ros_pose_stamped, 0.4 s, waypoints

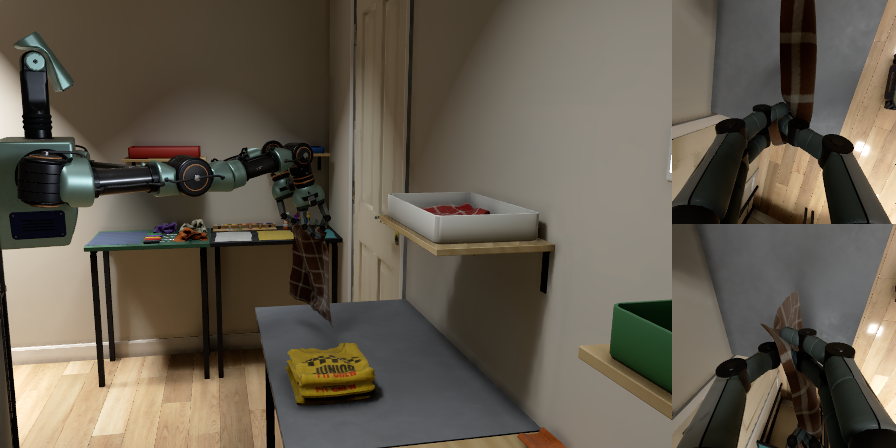R 761 -81 1081, 28 3 -96, -95 14 -28, 0, tips 0 -2 145, 12 4 146, -12 3 147. L 760 93 1079, 28 -24 -93, -96 2 -29, 0, tips 0 0 143, 12 -4 147, -12 -4 147. Base. Camera 160 -1642 1413, 38 91 -18, 92 -39 1
right_pose: {position: {x: 0.7607, y: -0.0813, z: 1.0806}, orientation: {x: -0.651, y: 0.745, z: -0.083, w: 0.118}}
right_gripper: {position: 0.0000}
right_thumb: {thumb_x: 0.0000, thumb_y: -0.0018, thumb_z: 0.1454}
right_index: {index_x: 0.0115, index_y: 0.0039, index_z: 0.1460}
right_middle: {middle_x: -0.0115, middle_y: 0.0033, middle_z: 0.1475}
left_pose: {position: {x: 0.7595, y: 0.0929, z: 1.0795}, orientation: {x: -0.674, y: 0.715, z: -0.185, w: 0.019}}
left_gripper: {position: 0.0000}
left_thumb: {thumb_x: 0.0000, thumb_y: 0.0003, thumb_z: 0.1434}
left_index: {index_x: 0.0115, index_y: -0.0035, index_z: 0.1473}
left_middle: {middle_x: -0.0115, middle_y: -0.0038, middle_z: 0.1472}
base: {forward: 0.0000, left: 0.0000, turn_left: 0.000}

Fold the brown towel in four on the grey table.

right_pose: {position: {x: 0.7602, y: -0.0813, z: 1.0807}, orientation: {x: -0.651, y: 0.745, z: -0.083, w: 0.118}}
right_thumb: {thumb_x: 0.0000, thumb_y: 0.0233, thumb_z: 0.1287}
right_index: {index_x: 0.0115, index_y: -0.0151, index_z: 0.1356}
right_middle: {middle_x: -0.0115, middle_y: -0.0187, middle_z: 0.1350}
left_pose: {position: {x: 0.7579, y: 0.0931, z: 1.0795}, orientation: {x: -0.673, y: 0.716, z: -0.185, w: 0.019}}
left_thumb: {thumb_x: 0.0000, thumb_y: -0.0212, thumb_z: 0.1295}
left_index: {index_x: 0.0115, index_y: 0.0163, index_z: 0.1361}
left_middle: {middle_x: -0.0115, middle_y: 0.0167, middle_z: 0.1355}
